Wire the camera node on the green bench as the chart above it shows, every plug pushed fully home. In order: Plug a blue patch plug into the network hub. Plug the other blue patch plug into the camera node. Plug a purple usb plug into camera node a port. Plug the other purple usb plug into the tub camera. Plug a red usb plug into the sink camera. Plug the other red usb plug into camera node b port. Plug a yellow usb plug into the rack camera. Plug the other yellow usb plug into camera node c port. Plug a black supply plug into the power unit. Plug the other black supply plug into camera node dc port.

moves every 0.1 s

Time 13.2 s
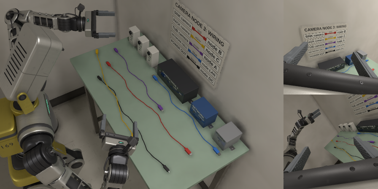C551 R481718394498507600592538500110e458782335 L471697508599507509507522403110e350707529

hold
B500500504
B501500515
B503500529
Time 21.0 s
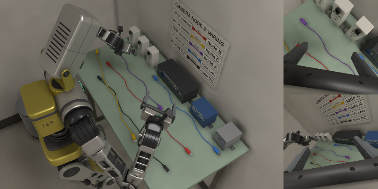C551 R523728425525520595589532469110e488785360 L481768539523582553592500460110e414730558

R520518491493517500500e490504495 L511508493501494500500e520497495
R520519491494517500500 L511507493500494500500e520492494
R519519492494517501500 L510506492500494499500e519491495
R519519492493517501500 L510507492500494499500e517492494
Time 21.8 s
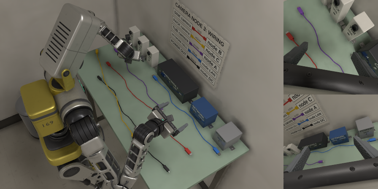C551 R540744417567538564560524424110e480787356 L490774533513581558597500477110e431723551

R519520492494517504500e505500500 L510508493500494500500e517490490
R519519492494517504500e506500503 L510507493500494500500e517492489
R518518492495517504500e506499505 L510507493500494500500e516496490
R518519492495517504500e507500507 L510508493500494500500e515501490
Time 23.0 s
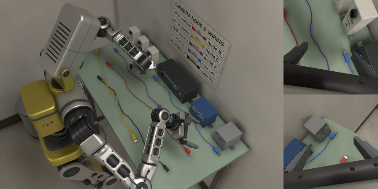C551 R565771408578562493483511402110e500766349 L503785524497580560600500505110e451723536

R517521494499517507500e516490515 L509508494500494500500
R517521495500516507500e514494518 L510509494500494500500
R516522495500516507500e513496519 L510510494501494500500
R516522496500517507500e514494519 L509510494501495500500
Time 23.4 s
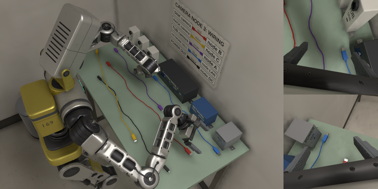C551 R572780405566570474457506410110e507763357 L507789522491580560599500515110e457726530

R516522497501517506500e514491519 L509510495500495500500
R515522497501516506500e513490519 L509509496500494500500
R513522498502515506500e511492520 L508509496500494500500
R511520499502515506500e510493521 L507509496501494500500
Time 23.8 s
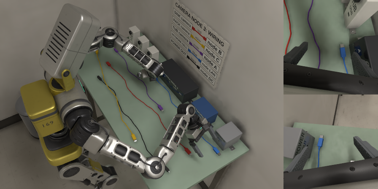C551 R579789404553575461438502422110e513759366 L511793520486579559597501522110e461730524

R508517500501511504500e508493516 L505508497501494500500
R506513501501507502500e506494511 L504507499500495500500
R504509501501503501500e503495505 L502504500500497499500
R502505501e502496501 L501503499500498499500
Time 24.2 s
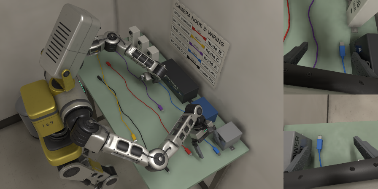C551 R582796404542579455426500432110e515756372 L513796519481579558595501531110e463733521

L501501499500499500500
hold
hold
R500500500 L500500501
hold
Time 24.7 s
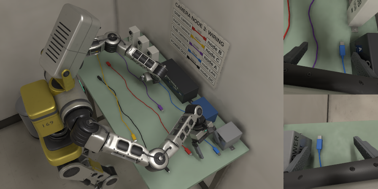C551 R582797404542579455427500432110e515756371 L513797519480579558595500532110e463733520

hold
R500504500 L500504500
R500509500e501499500 L500509500
R501514500e501497500 L501515500500499500500
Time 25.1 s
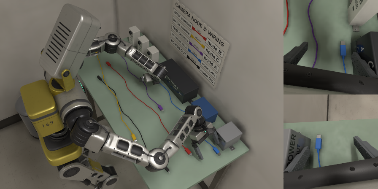C551 R582799404542579455427500432110e516756371 L513799519480579558595500532110e463734520

R501515499e502496500 L501517500
R500513500e501497500 L501514500
R501508500500500501500e501498501 L501509500
R500503500e501498501
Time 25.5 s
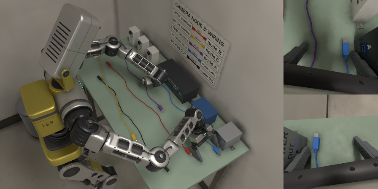C551 R583804404542579455427500432110e516755371 L514804519480579558595500533110e464737518

hold
hold
R501501500500500500460 L501500500501500500460
R501501500500500500460 L501500500501500500460
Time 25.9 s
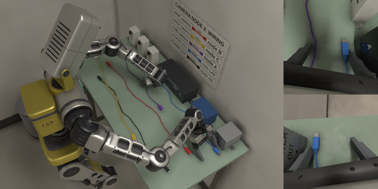C551 R583804404542579455427500432080e516754371 L514805519480579559595500533077e464738517

R500500500500500500460 L500500500500500500460
R499500500500500500460 L499500500499500500460
R500500500500500500460 L500500500500500500460
R500500500500500500463 L500500500500500500471
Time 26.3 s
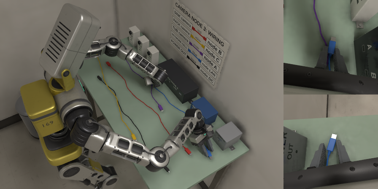C551 R583804404542579455427500432016e516755371 L514805519480579558595500533015e464738517

hold
hold
hold
hold
R500497500500498500500 L500498500500501500500
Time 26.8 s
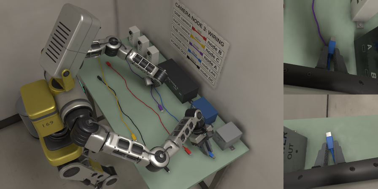C551 R583804404542579455427500432015e516755371 L514805519480579558595500533015e464737518

R499493501500496500500e502493494 L500495499500504500500
R497486502500491500500e502487486 L500489498500509500500
R494481503500486500500e499488480 L499484497500514500500
R491478507500484500500e497489479 L500481494500517500500
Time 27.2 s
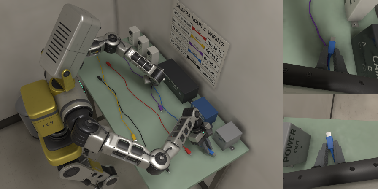C551 R581799405547579461437500423015e516750365 L514800518488579560598500520015e462734522

R488478511500483500500 L500480491500518500500
R486481515500482500500 L501480489500518500500
R484484517500482500500 L502481487500518500500
R483488519500482500500 L504485484500518500500
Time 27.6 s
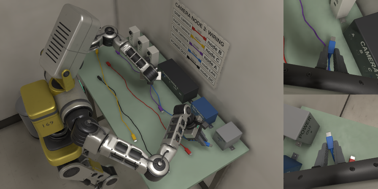C551 R575790411556579475460500408015e515747358 L514791513505579561600500492015e460727526

R482491520500482500500 L505488481500518500500
R482494521500482501500 L505491479500518501500
R481497522500482501500 L506494478500518500500
R482499523500482500500 L506497478500518500500e502492496
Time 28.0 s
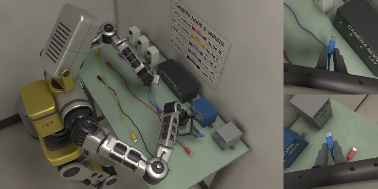C551 R567787420561579492487500401015e514746355 L516787504522579558594500465015e460723526

R482500523500482500500 L506499478500518500500
R482501523501482500500 L507500478499518500500
R483502523501482500500 L509502478499518500500
R485503524500482500500 L511504480500518500500
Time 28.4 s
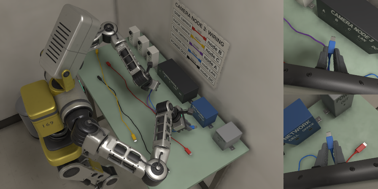C551 R559787430561579509514500401015e513746354 L520787495537579549580500440015e461721524

R487504526500482500500 L512506482500518500500
R489507526500482500500e502500505 L513507484500518500500
R492509526500483500500 L515509487500517500500
R497510524500485500500 L516511492499515500500
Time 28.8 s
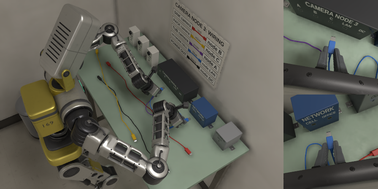C551 R554790442556579525540500409015e514747356 L526790487548579538561500421014e461723523

R500511521500488501500 L515511496499512499500
R502510517501493500500 L512510499500507499500
R504509512501497500500 L509508501500503500500
R504506507 L506505501
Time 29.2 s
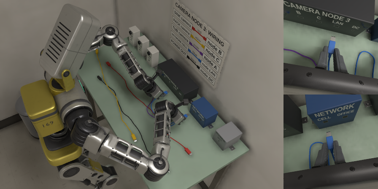C551 R555795449553579532551500414015e515749361 L531795487553579531551500414014e461725523

R502504504 L504503500
hold
hold
L500500501
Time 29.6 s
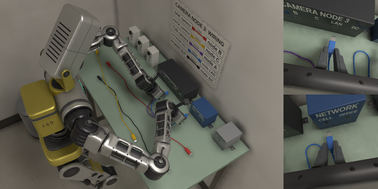C551 R555796450552579532551500414015e515750362 L532796487553579531551500414014e462726523

hold
hold
hold
hold
R507500504 L507501503
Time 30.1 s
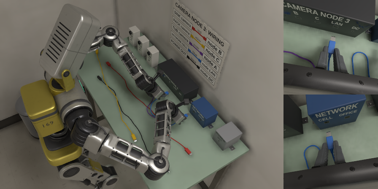C551 R555796450552579532551500414015e515750362 L532796487553579531551500414014e462726523

R513500507499500500500 L514501506501499500500
R513500507 L514501506
R509499506500500499500 L510501505500500499500
R507499504 L507500504
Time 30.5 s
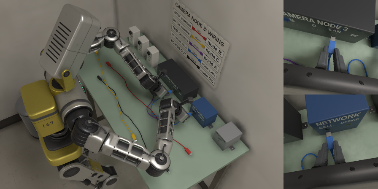C551 R560796453553579531551500414015e516750365 L538796489553579532552500414014e463727521

R506500503 L506499504
R506500504 L506500503
R506500504 L506500503
R508499505501501499500 L508500505
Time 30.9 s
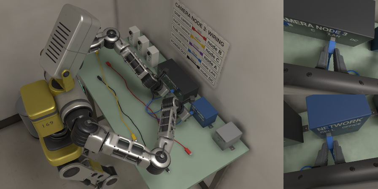C551 R562796455553579531551499414015e517750368 L540796491553579532551500414014e463728521

R511500506 L511500506501500499500
R512499506501500498500 L512500507
R513500506 L513500508
R511500505
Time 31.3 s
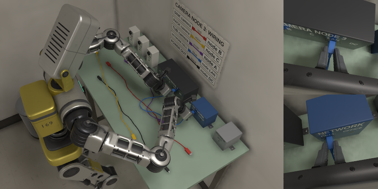C551 R564796456553579531551499414015e517750370 L542796492552579532552501414014e463728520

hold
L509500505
hold
R509499505
R506499503 L505500503
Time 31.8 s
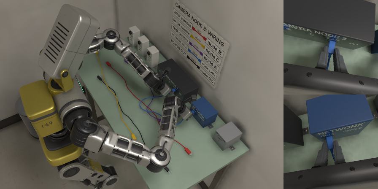C551 R564796456552579531551499414015e517750370 L542796492552579532552501414014e463728520

R503499501502500498515 L501500501501500497515e500495501
R502499501 L500500500
hold
R500501500
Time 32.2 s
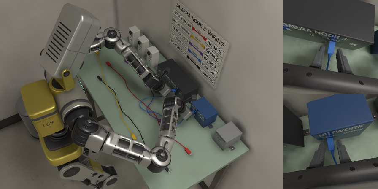C551 R565796456554578532551500414030e517750369 L542796492554577533552500414029e463727520

R500500499 L500499500
R499496499 L499495500
R497491498 L497491499
R497491498 L494491500
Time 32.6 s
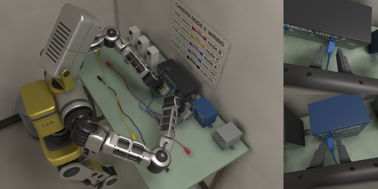C551 R564794456554578532551500414030e517750368 L541794492554577533552500414029e463726521

R496495499 L490492504
R494495500 L483492512
R490492500 L475490520
R486491501 L469491527
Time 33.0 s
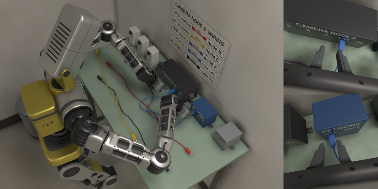C551 R561791455554578532551500414030e517749367 L532790498555577533551500414029e458722528

R484492502500501500500e502494501 L467493533500499501500
R484494504500506500500e503497507 L466496536500495501500
R483495505499511500500 L466496537500490500500
R483496506499514500500 L467498537499485501500
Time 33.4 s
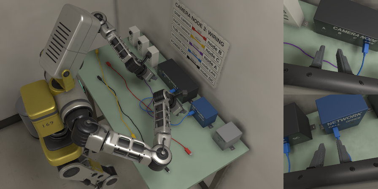C551 R553788457557578525541499409030e518748370 L517787514551578538560500420029e445719542

R483497507500517500500 L468498538499482501500
R483499507500518501500 L468499538500481501500e478496515
R483499508500518501500 L468500538500482501500e477495514
R483499508500518501500e502498532 L469500538500482501500
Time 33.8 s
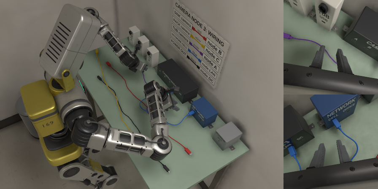C551 R547787460561578511518500402030e519751382 L504787528539578548578500437029e435718549

R483500508500518501500e504487532 L469500539500481501500
R484500509500518500500e503484533 L469500538500482501500
R484501509500519500500e501485533 L468501538499482501500
R483502509500519501500e499486533 L469502539499482500500
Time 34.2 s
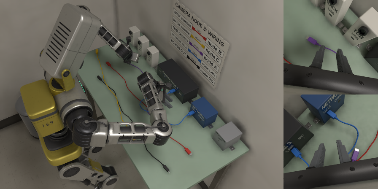C551 R539787464562579494490500401030e520745396 L490787545524579556592500461029e423718554

R484503509500518501500e497487532 L469503539500482500500
R484504509500518501500e495487531 L469503538500481501500
R485506508500518501500e493489531 L469504538500481501500
R486508508500518500500e492489529 L470506539500482500500
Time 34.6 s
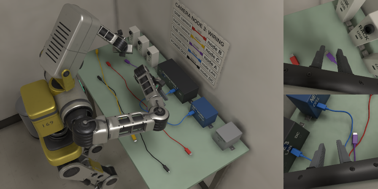C551 R532790468556579475460500409030e518740410 L475789565505580560600500492029e411719558

R487509509500518500500e491489527 L471508539499482500500
R489510508500518501500e490491525 L473509536499482500500
R492512506500518501500e489494524 L476510531500482500500
R494511504501517500500e490496520 L482511525500483500500
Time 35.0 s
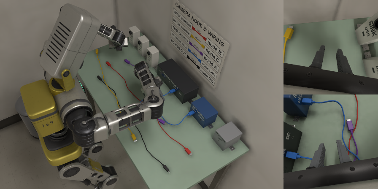C551 R527794471547579461436500423030e513736422 L463793580488580559598500520029e404722559

R497509503501516500500e491497517 L487512520500484500500
R499506502500512501500e493498512 L492509512500488500500
R499503501500507501500e496498507 L495506507500493500500
R499501500501503500500 L498502503500496500500
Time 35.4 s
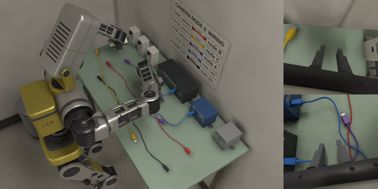C551 R526797472539580454425500434030e510735427 L460797585479580556594500535029e405723559

R500501500
R501501500500500500500
hold
hold
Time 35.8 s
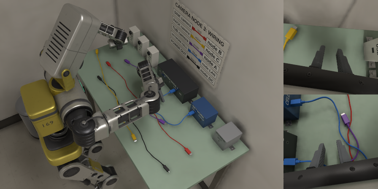C551 R527797472539580454424500435030e510735427 L460797585479580555593500536029e406723559

R498495499500499500500 L499495498
R496490496500498500500e504488496 L498489494
R494483490500495500500e508475490 L500481485499498500500
R493479482501493500500 L506477475499496500500
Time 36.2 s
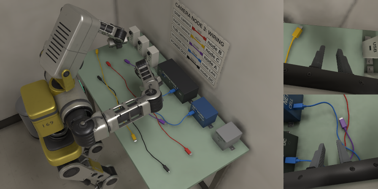C551 R525791469542580457428501430030e512729425 L460791580478581554593500537029e405722559

R497482471501492500500e512461475 L519482466500496500500
R501489463500491501500e512463469 L529492462500496500500
R505501463499491501500 L532503464500496500500
R507513468500492501500 L529512469499496500500
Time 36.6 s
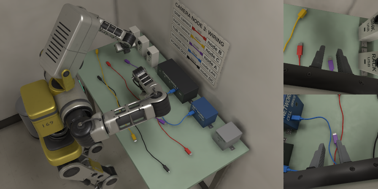C551 R525788455547580463437501422030e518717411 L471788566475581554591500542029e419720556

R507518479500492501500 L523518478499496500500
R505518489500492501500 L516519487500497500500
R503514495500494500500 L509515494500498500500
R502509498500496500500e502508495 L505510498
